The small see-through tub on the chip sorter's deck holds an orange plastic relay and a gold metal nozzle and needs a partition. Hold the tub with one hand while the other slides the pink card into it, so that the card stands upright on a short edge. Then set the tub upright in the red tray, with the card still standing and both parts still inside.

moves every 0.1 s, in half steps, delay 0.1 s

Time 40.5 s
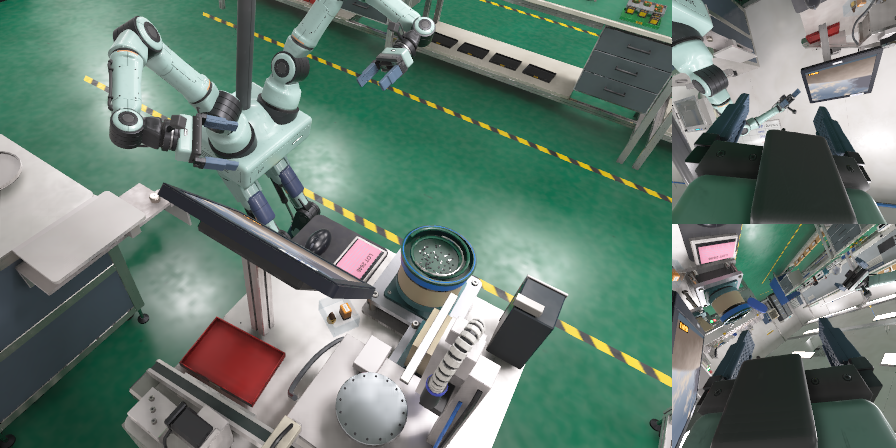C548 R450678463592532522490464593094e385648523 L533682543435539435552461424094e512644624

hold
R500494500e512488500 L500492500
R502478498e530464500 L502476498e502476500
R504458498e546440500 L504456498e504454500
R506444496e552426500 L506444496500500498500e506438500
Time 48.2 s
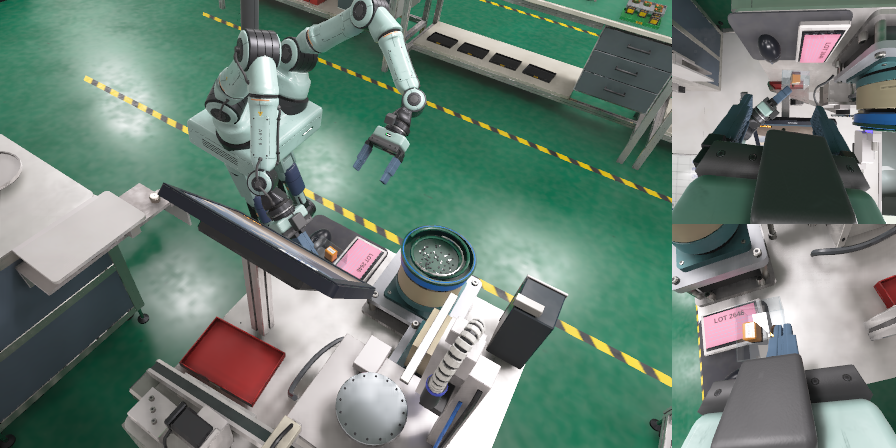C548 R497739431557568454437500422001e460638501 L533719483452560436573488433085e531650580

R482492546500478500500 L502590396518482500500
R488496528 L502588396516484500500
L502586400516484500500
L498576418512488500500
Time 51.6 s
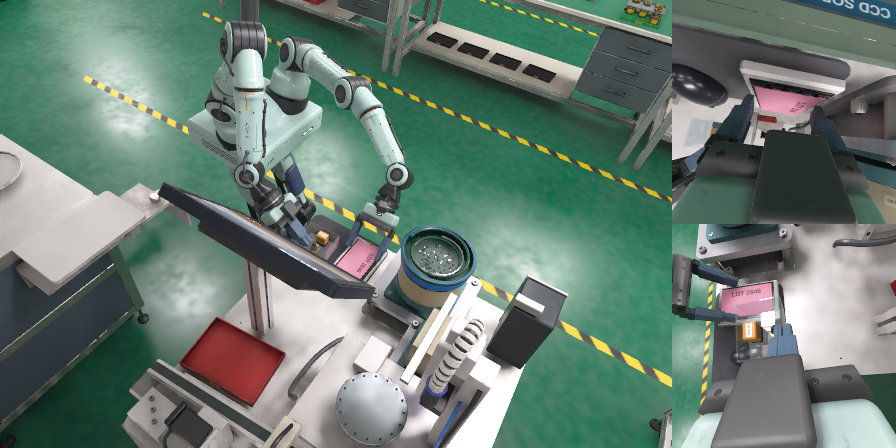C548 R493738440563568462449500414001e454634502 L531756449461571441583500445078e522692547

L500500500500500500497
hold
L500500500500500500497
hold
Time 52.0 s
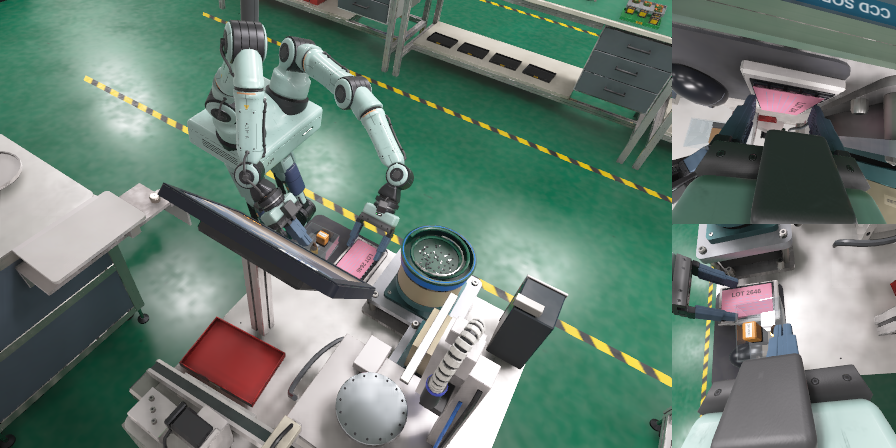C548 R493738440563568462449500414001e454634502 L531756449461571441583500445076e522691547

hold
L500500500500500500496
L500500500500500500508
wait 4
L502476504496502496500
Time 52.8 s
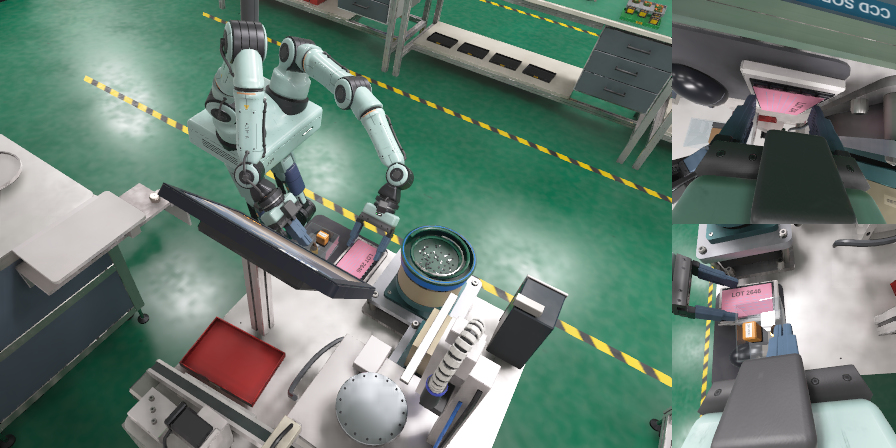C548 R493738440563568462449500414001e454634502 L531756449461571441583500445076e522692547

L508452512492506492500
L522436530478516478500
L536444550466528464500
L544444570452542448500
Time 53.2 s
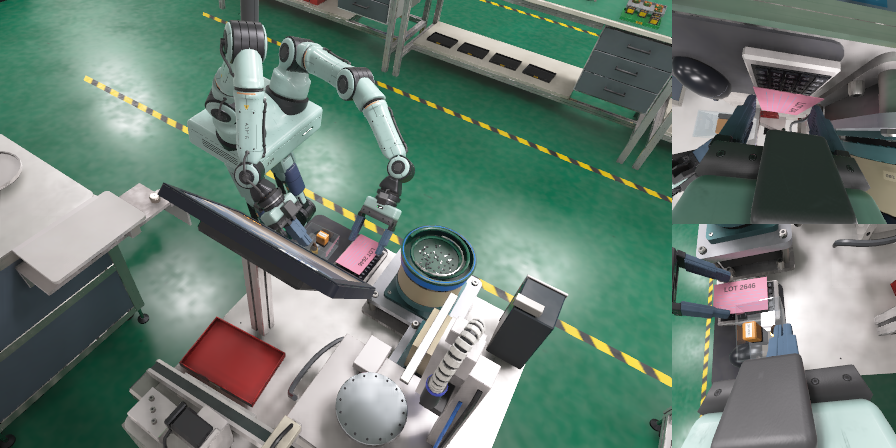C548 R493738440563568462449500414001e454634502 L533750451462569439581492442076e524683550

L544440576446552440500
L530436568448562432500
L510436552454570430500
L488436528464576426500
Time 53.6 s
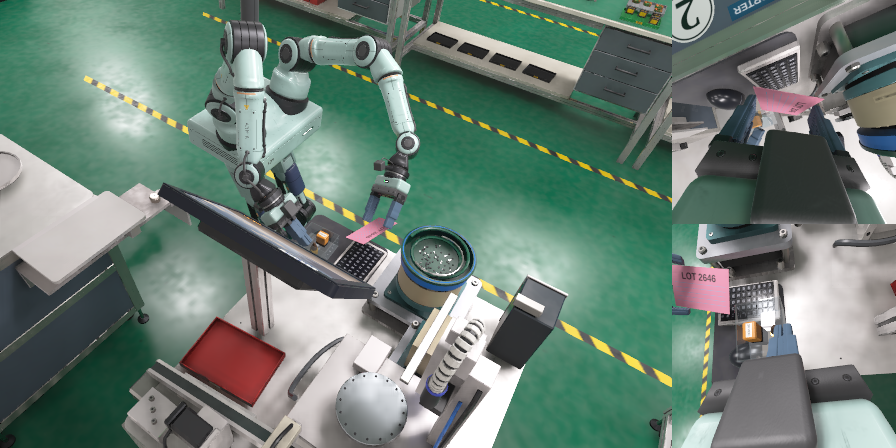C548 R493738440563568462449500414001e454634502 L540739464466561428551448431076e536669567

L474436510472578424500
L466426488474576422500
L464416474472574420500
L462406458466568420500
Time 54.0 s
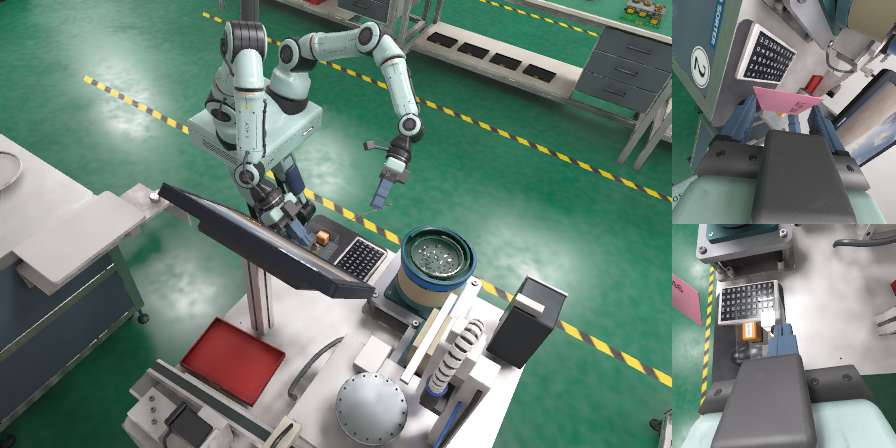C548 R493738440563568462449500414001e454634502 L537727467462564433486424436076e535662572

L458404448462566422500
L446422448458566426500
L434450456458572428500
L422482468460576430500
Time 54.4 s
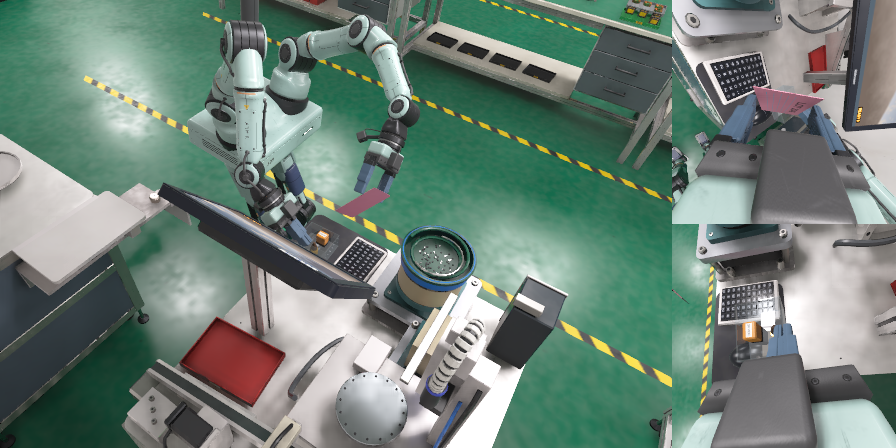C548 R493738440563568462449500414001e454634502 L529710458465567434429436473076e529658568

L414502476462578434500
L412516484466574438500
L420522488470568444500
L432524488476556454500
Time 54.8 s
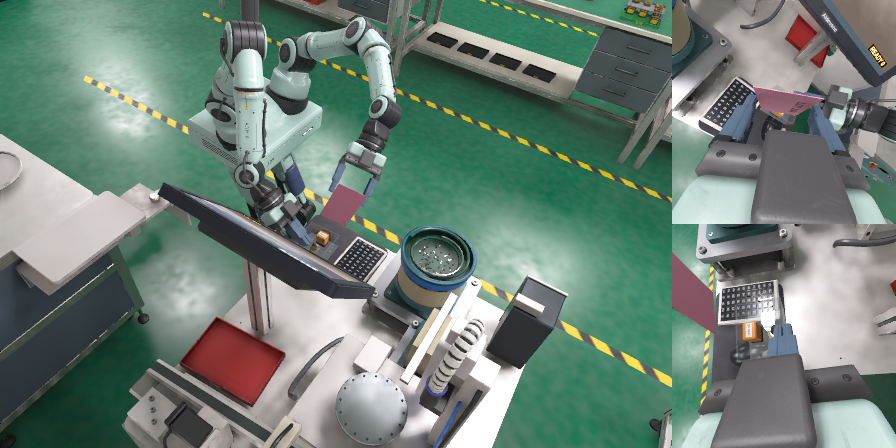C548 R493738440563568462449500414001e454634502 L512709453461566436408476531076e526659564

L448522488482542466500
L462524484490526480500
L474522480496512490500
L486518484
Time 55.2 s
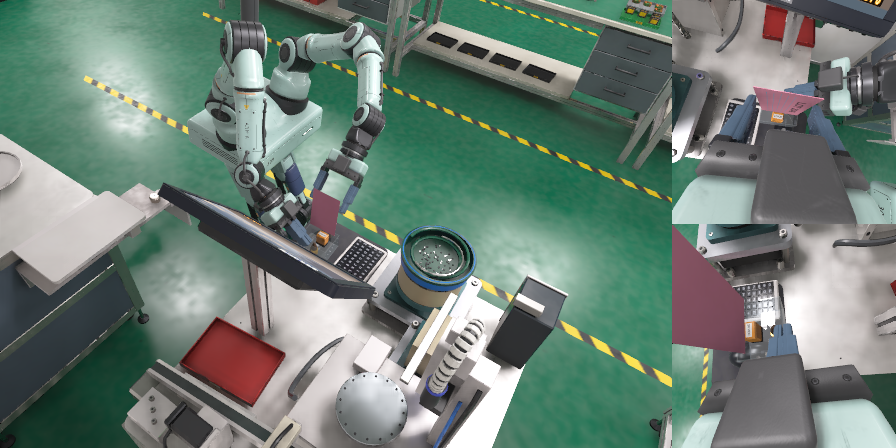C548 R493738440563568462449500414001e454634502 L504713451459567438416498554076e525661561

hold
hold
hold
L502512500500500500500
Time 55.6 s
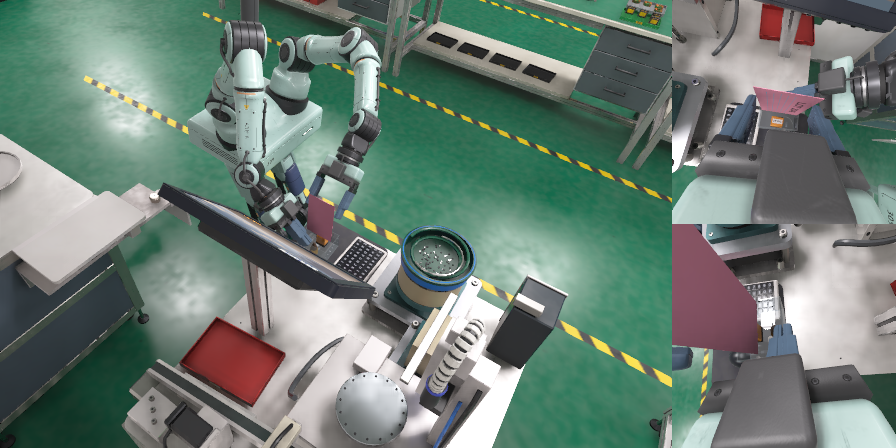C548 R493738440563568462449500414001e454634502 L502715449459568439417500555076e523663559

L504524500
L502538500500502500500
L502542500
L500540502
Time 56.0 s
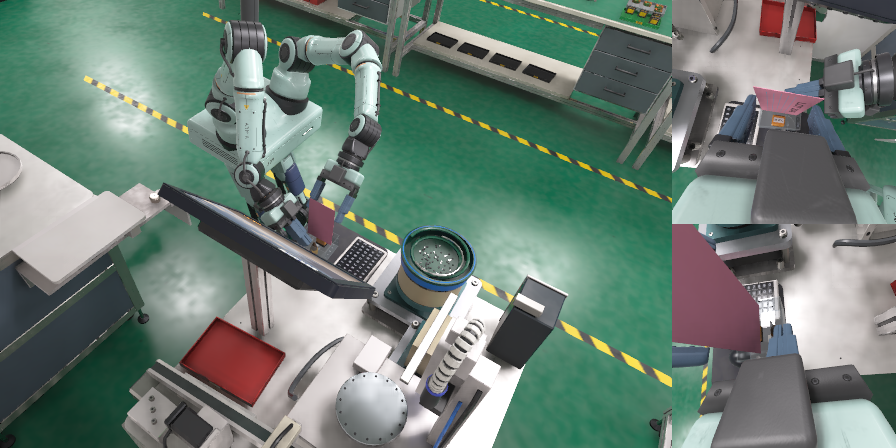C548 R493738440563568462449500414001e454634502 L502720449459568439417500556076e524665558

L500534502
L502526504
R500498500498500500500 L502522504
R498492498492500504500 L502512502492500504500
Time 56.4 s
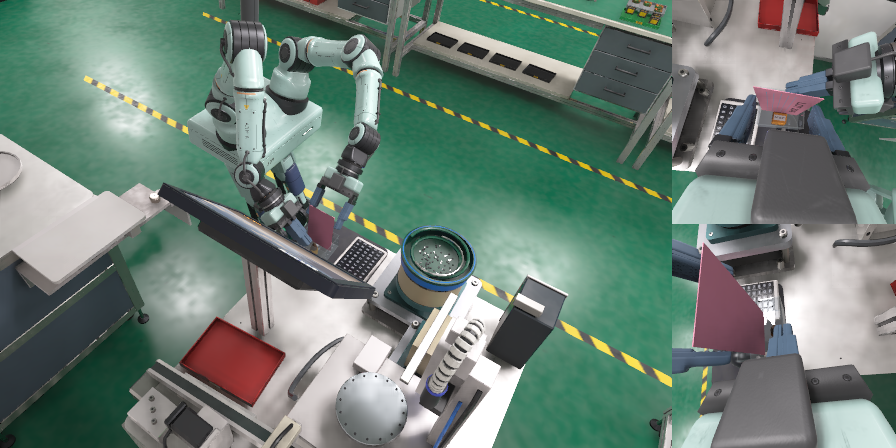C548 R493738440563568462449500414001e454634502 L502726449459568439417500556076e525668558

R496486494486500508500 L500502500484500508500
R494478490476500514500 L500496500476500514500
R494472488470500518500 L498490498470500518500
R494468488466500520500 L498488498466500522500
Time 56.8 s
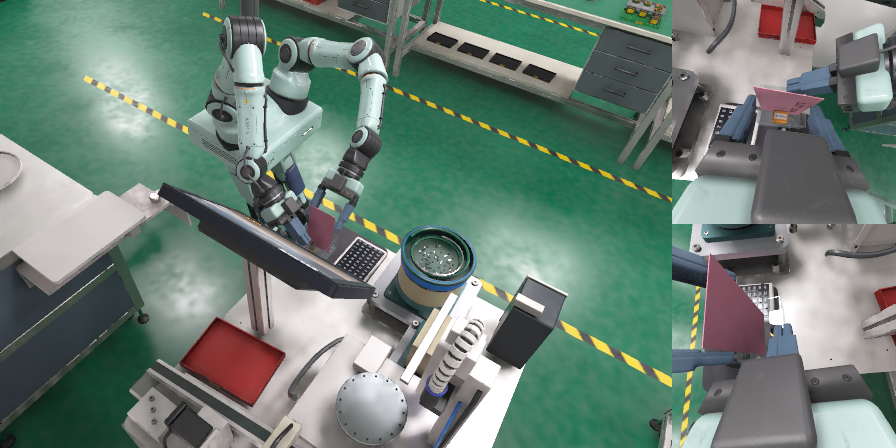C548 R492735439558567453450484415001e453632506 L502726449454556431417501556076e533673562

R494468490466500520500 L500486498464500520500
R494474492472500516500 L500490498472500516500
R496482494480500510500 L502492500480498512500
R498490496490500506500 L502498502492494508500
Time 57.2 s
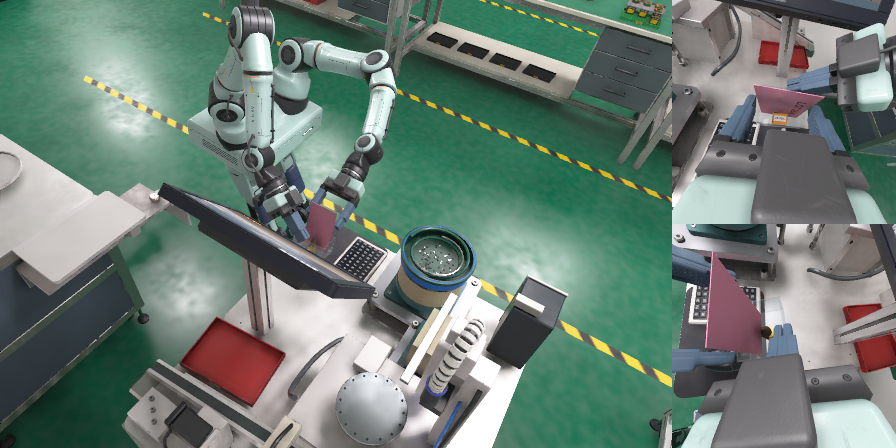C548 R491730437551564442452465419001e457630512 L502724449449539423417502556076e540682566

R500496498496500502500 L502502506500490506500
R500498500 L502502506
hold
hold
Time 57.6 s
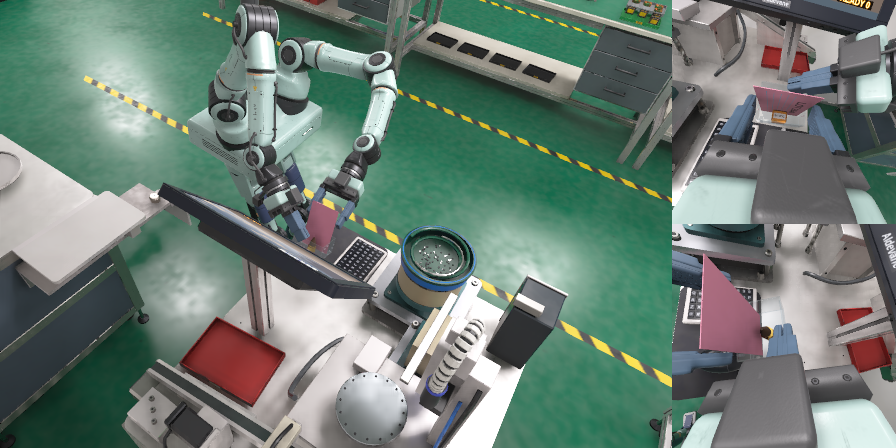C548 R491729437550563440453462420001e459630514 L503724450452536420414500552076e543685568

hold
L500502500500498500510
hold
hold
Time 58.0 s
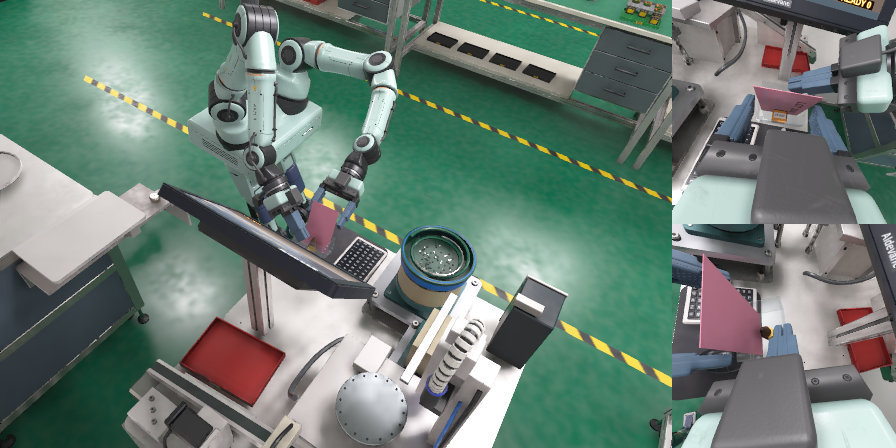C548 R491729437550563440453462420001e459630514 L503725450452536420414500551086e543684568

hold
L502498504
L510492518
L520482534500502500508
L526474544
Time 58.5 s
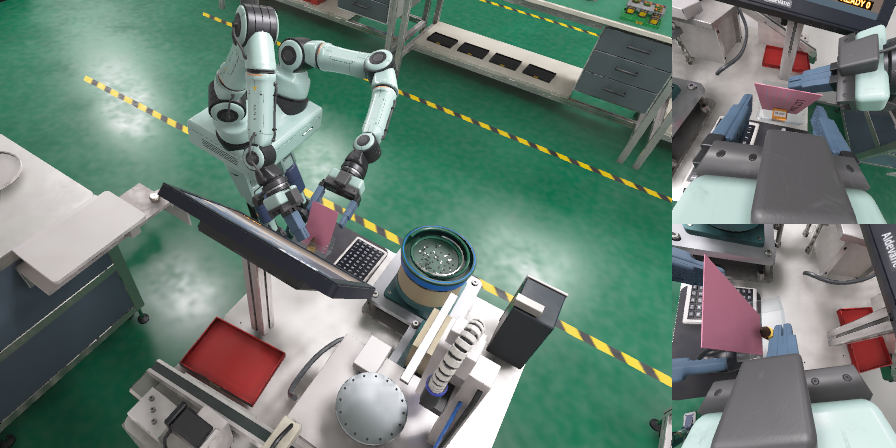C548 R491729437550563441453462420001e459630514 L504723453452536420414500551087e544683571

R498500502 L526472544
R480508512506504496500e492498496 L516480530
R458516522512508492500
R436526530518512486500 L500498502
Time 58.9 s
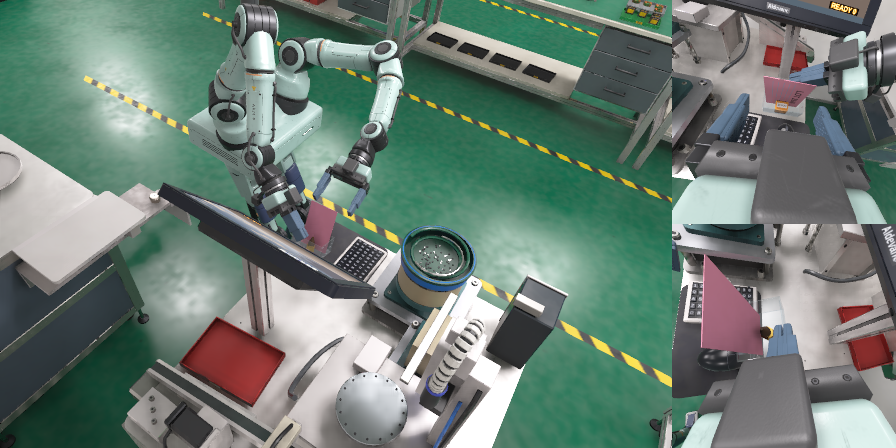C548 R489730438550564441451464420001e459630514 L508720458452536420414500552094e547680577

R422528532522514484500
R410530522522512486500
R406526508520510488500
R404522490514508490500e454512460
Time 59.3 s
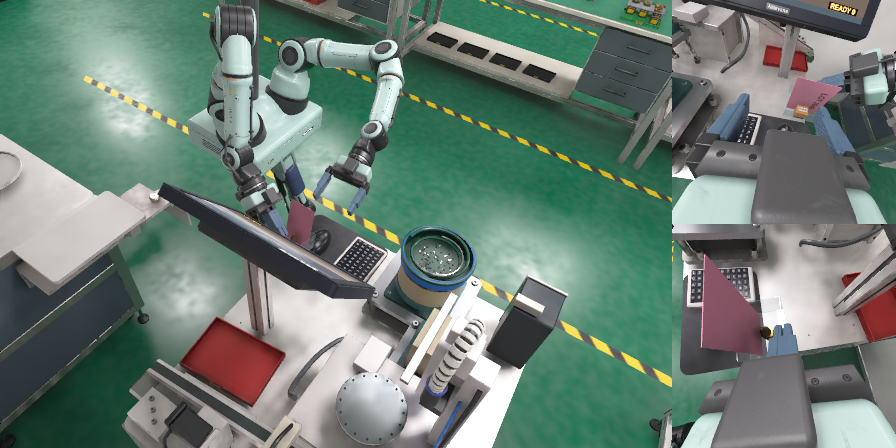C548 R475735443551566445443479421001e448629509 L508720459452536420414500552094e547680577

R406518476512508490500
R408516462508506494500
R412514452506506494500
R418512442506504496500
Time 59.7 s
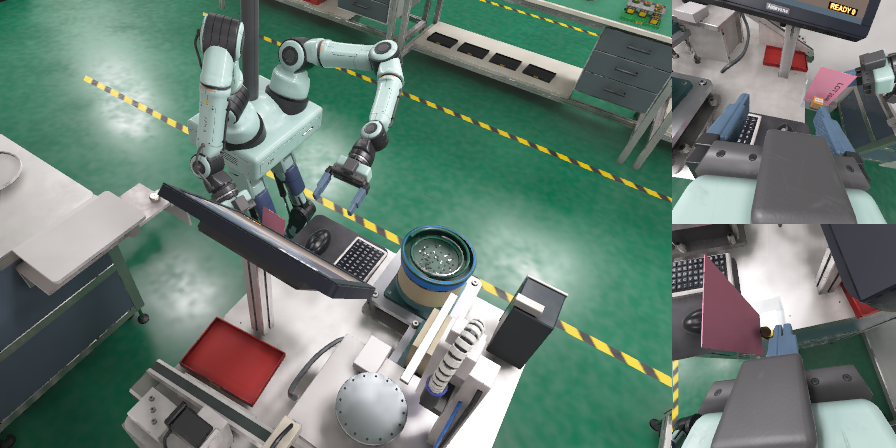C548 R458739438552567448438488422001e441632501 L508720458452536420414500552094e547680577

R424512436506504496500
R430512428504504498500e516552440
R434512424502504498500e514558438
R440510418502504498500e508560440
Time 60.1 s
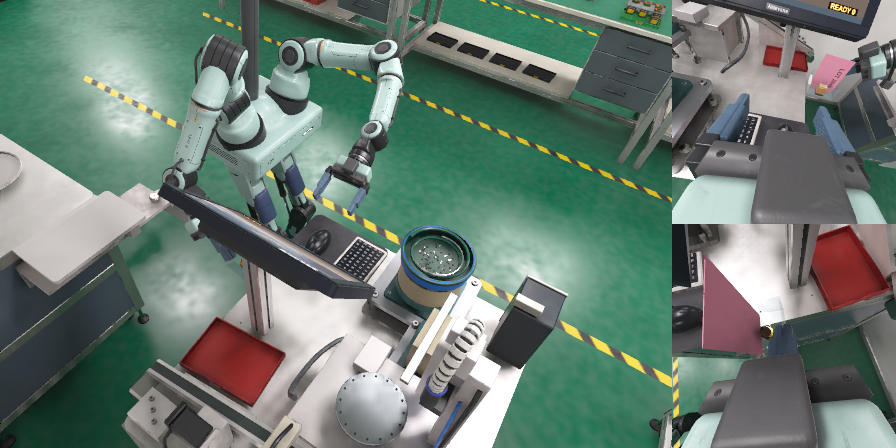C548 R444741426553568449436492423001e443640491 L508720458452536420414500552094e547680577

R444510416502504498500e498560444
R450510412e492562448
R454508410502502498500e488564450
R462506408
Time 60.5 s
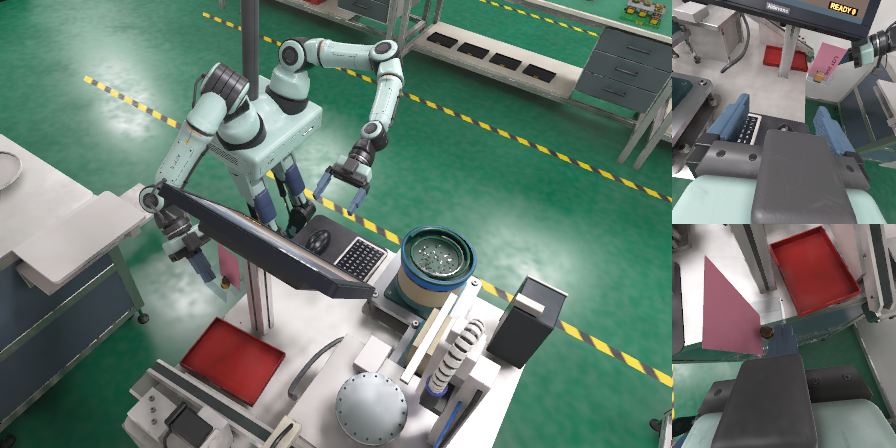C548 R434743411553568449435494424001e443651480 L508720458452536420414500552094e547680577

R468506406500502498500
R480508404500504498500
R492506406
R510504410
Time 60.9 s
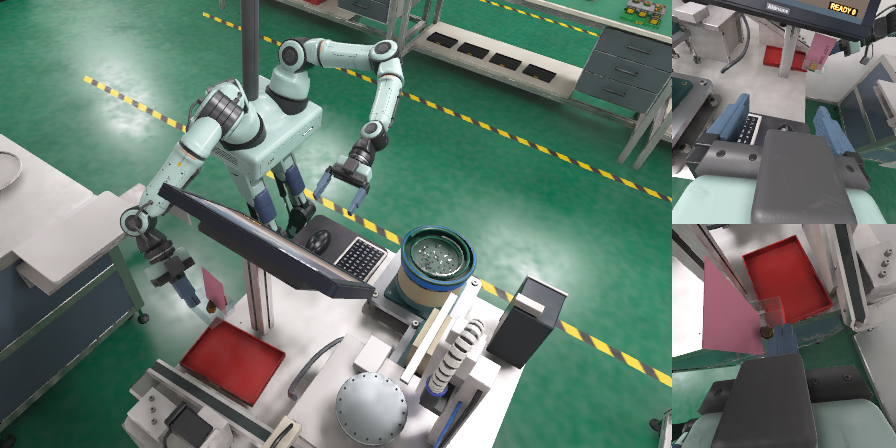C548 R428745394553568449434495425001e440663472 L508720458452536420414500552094e547680577

R524502414
R538502420500500500500
R544502426
R542500438
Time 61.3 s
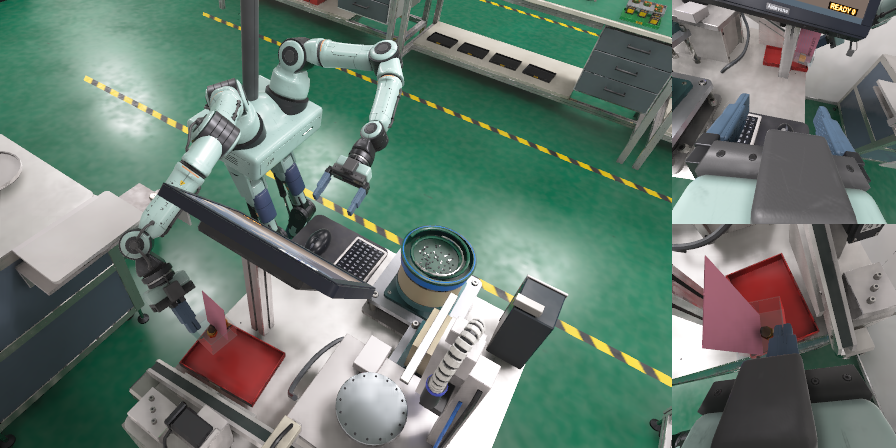C548 R433746379553568450434496425001e438674467 L508720458452536420414500552094e547680577

R534498450
R520496470
hold
hold
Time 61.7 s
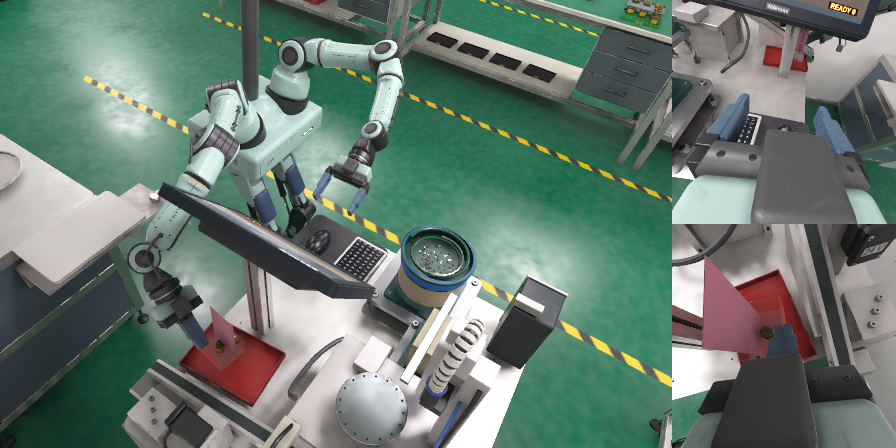C548 R438746370553568449434496425001e437681464 L508720458452536420414500552094e547680577

R502498500
R502498500500500498500
hold
hold
R500512500502500498500
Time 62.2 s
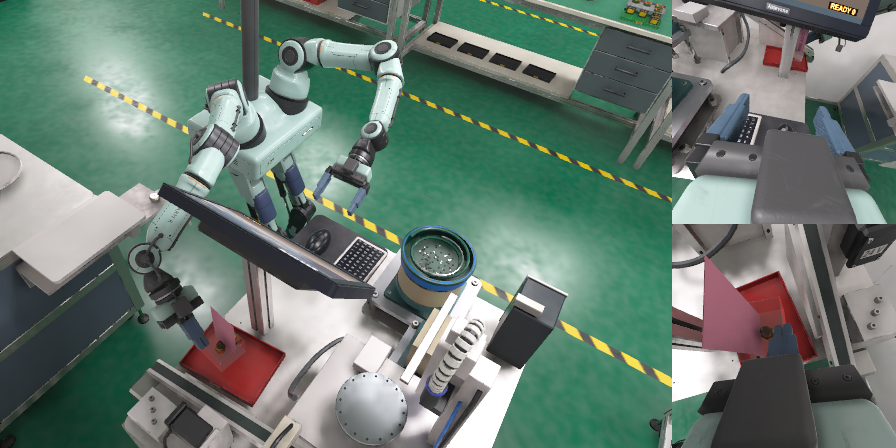C548 R438746370553568449434496425001e437681464 L508720458452536420414500552094e547680577

R498526498504500496500
R498534498504500494500
R496530498504500496500
R498520498
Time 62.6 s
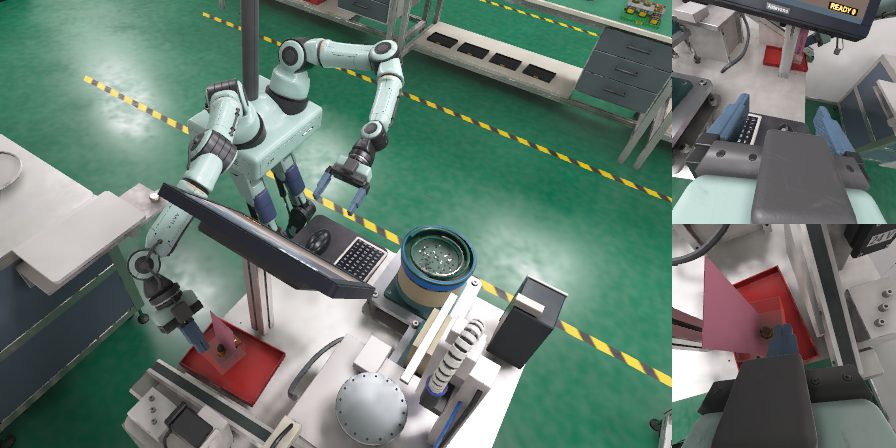C548 R438751370555568451434500425001e435686463 L508720458452536420414500552094e547680577

R498514500
hold
hold
hold
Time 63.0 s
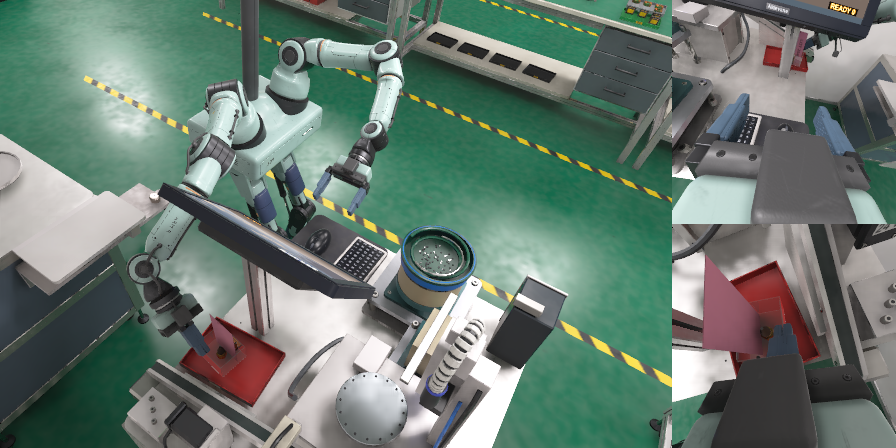C548 R438752370555568451434500425001e434687463 L508720458452536420414500552094e547680577

R500502500500500500510
R500502500500500500508
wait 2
R500498502
R494488506
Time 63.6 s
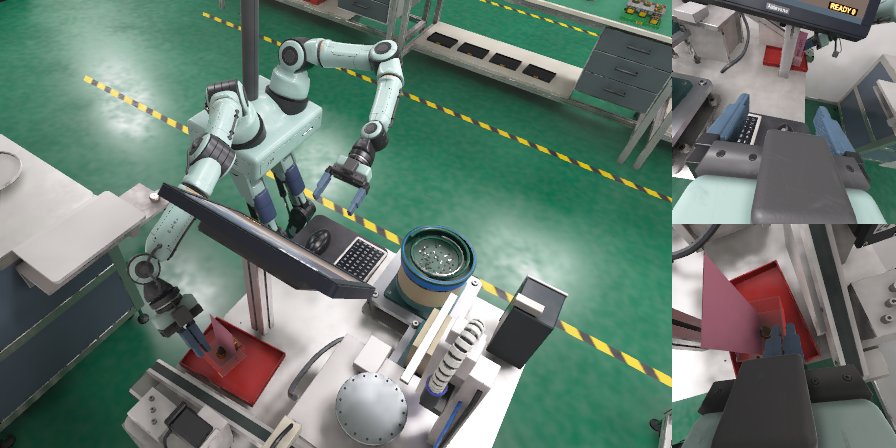C548 R438753370555568451434500425008e434688463 L508720458452536420414500552094e547680577

R486476512
R480466516
R476464518
R462462514
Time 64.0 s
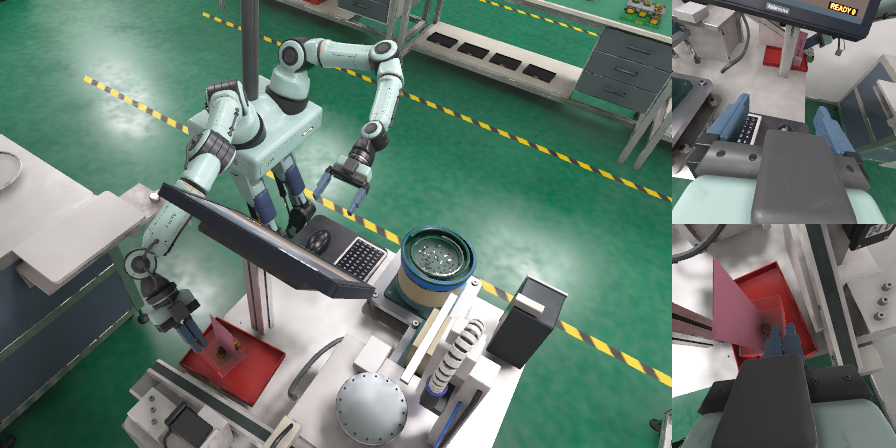C548 R435748372555568451434500425008e435682464 L508720458452536420414500552094e547680577

R446456512500500500540
R430450512500500500540
R424446512500500500540
R430452510500500500540
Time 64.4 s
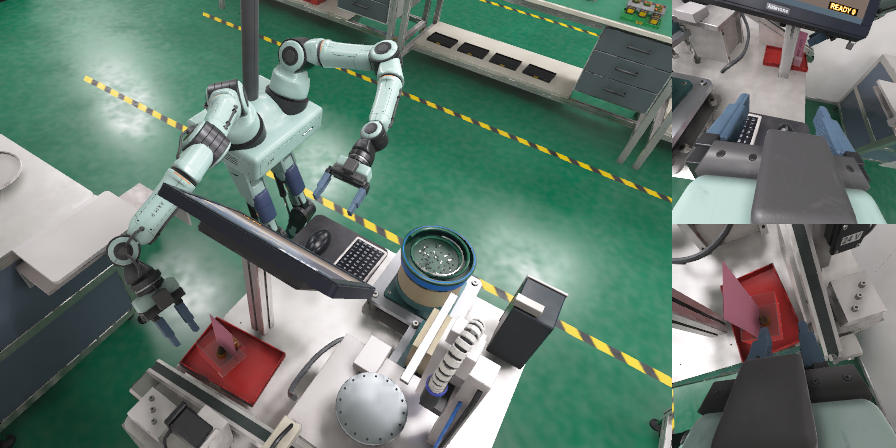C548 R427741374555568451434500425048e431679465 L508720458452536420414500552094e547680577

R446462506502500500529
R470478504
hold
hold
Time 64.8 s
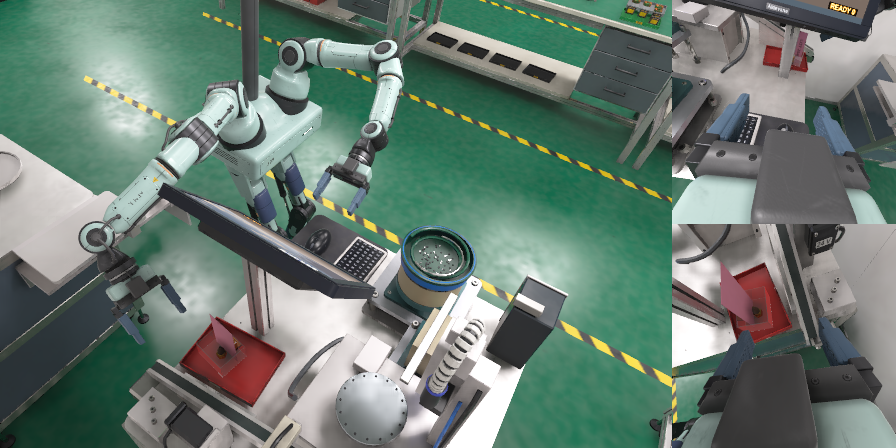C548 R417734376555568452433500425094e424677465 L508720458452536420414500552094e547680577

hold
hold
hold
hold
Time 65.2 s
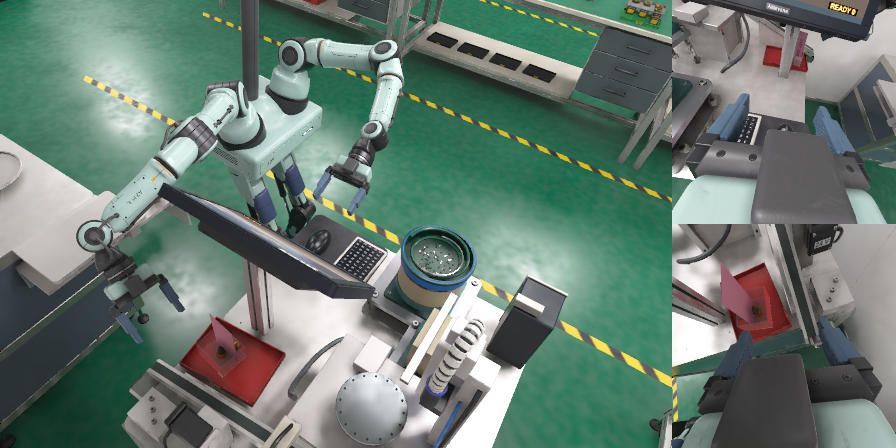C548 R416734376555568452433500425094e424677465 L508720458452536420414500552094e547680577

hold
hold
hold
hold
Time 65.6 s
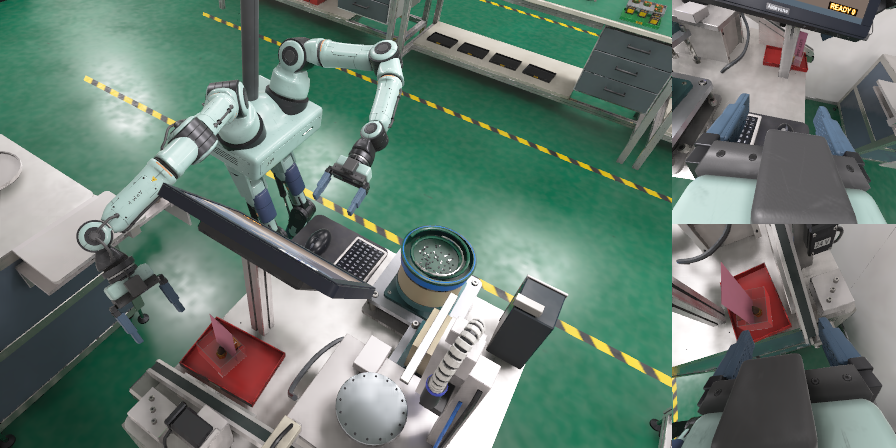C548 R416734376555568452433500425094e424677465 L508720458452536420414500552094e547680577

done
